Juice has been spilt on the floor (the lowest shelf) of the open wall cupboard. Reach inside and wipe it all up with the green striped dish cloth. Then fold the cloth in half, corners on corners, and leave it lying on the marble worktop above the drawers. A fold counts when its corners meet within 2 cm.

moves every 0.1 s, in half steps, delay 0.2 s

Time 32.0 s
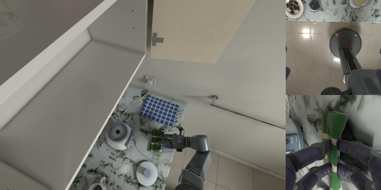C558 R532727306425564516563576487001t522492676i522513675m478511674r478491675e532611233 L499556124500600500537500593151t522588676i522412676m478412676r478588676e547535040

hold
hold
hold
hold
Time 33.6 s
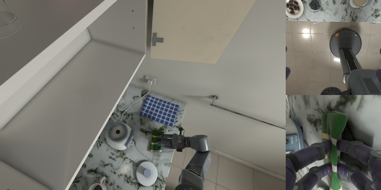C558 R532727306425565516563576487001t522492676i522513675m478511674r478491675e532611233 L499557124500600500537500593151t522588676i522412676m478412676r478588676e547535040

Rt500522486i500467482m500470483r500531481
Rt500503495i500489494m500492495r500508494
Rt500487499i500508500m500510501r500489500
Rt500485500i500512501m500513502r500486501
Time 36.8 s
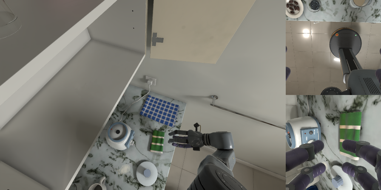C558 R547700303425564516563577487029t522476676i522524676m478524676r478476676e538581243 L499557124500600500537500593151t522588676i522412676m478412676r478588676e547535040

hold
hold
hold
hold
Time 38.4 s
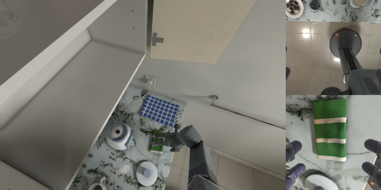C558 R533715299472596505594529481104t522438676i522562676m478561676r478439676e533572224 L499557124500600500537500593151t522588676i522412676m478412676r478588676e547535040

R473526495493498470500
R476524495494498472500
R486514497497500483500
hold
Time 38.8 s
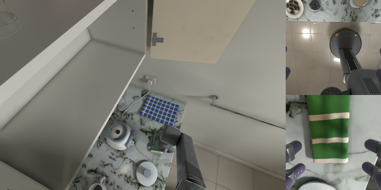C558 R528721298495600501598505481105t522438676i522562676m478561676r478438676e531577220 L499557124500600500537500593151t522588676i522412676m478412676r478588676e547535040

hold
R503498499
hold
hold
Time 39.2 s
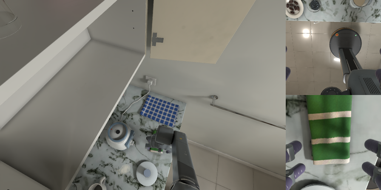C558 R527722297500600500598500481105t522438676i522562676m478561676r478438676e530581219 L499557124500600500537500593151t522588676i522412676m478412676r478588676e547535040

R500512500
R500524500
R500530500
R500530500
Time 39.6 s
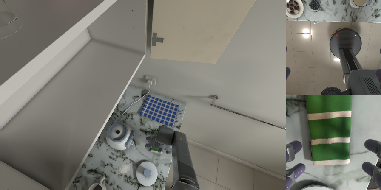C558 R527724297500600500598500481105t522438676i522562676m478561676r478438676e530581219 L499557124500600500537500593151t522588676i522412676m478412676r478588676e547535040

R500528500
R501526498
R500516500
R500504500
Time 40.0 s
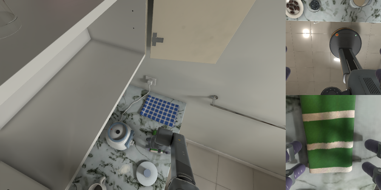C558 R527730297500600500598500481105t522438676i522562676m478561676r478438676e529586221 L499556124500600500537500593151t522588676i522412676m478412676r478588676e547535040

hold
Rt500508500i500495500m500497500r500504500
Rt500516500i500488500m500489500r500512500
Rt500514500i500487500
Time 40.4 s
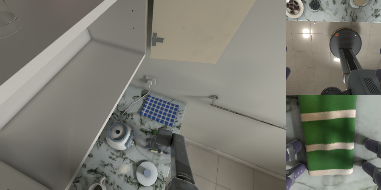C558 R527731297500600500598500481104t522438676i522562676m478562676r478438676e529587222 L499557124500600500537500593151t522588676i522412676m478412676r478588676e547535040

Rt500507500i500488500m500488500r500512500
Ri500495500m500488500r500510500
Rt500503500i500495500m500495500r500505500
Rt500504500i500496500m500495500r500505500
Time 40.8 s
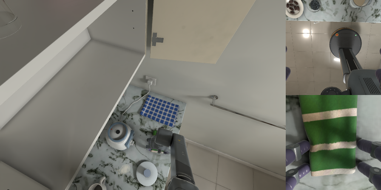C558 R527731297500600500598500481076t522453676i522548676m478551676r478450676e529587222 L499557124500600500537500593151t522588676i522412676m478412676r478588676e547535040

Rt500505499i500492499m500492499r500508499
Rt500517497i500474495m500473495r500527495
Rt500527493i500461489m500459489r500540489
Rt500521496i500472493m500471493r500529493
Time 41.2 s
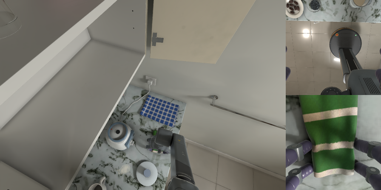C558 R527731297500600500598500481065t522457675i522542675m478544675r478457675e529587222 L499557124500600500537500593151t522588676i522412676m478412676r478588676e547535040

Rt500511499i500488499m500488499r500512499
Rt500503502i500501503m500501503r500500503
Rt500501502i500504504m500503503r500498503
Rt500500502i500503503m500503502r500497502
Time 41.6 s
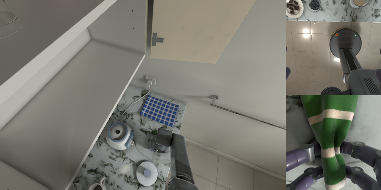C558 R527731297500600500598500481015t522479672i522513670m478515671r478485671e529587222 L499556124500600500537500593151t522588676i522412676m478412676r478588676e547535040

Ri500503502m500503502r500497502
Rt500499501i500503502m500503502r500497502
Rt500499501
Ri500502501m500502501r500498501
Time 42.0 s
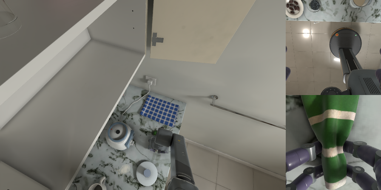C558 R527731297500600500598500481020t522479674i522518674m478519673r478482673e529587222 L499557124500600500537500593151t522588676i522412676m478412676r478588676e547535040

hold
Ri500501501m500501501
Rt500495502i500506502m500506502r500494502
Rt500479503i500522503m500521503r500478503
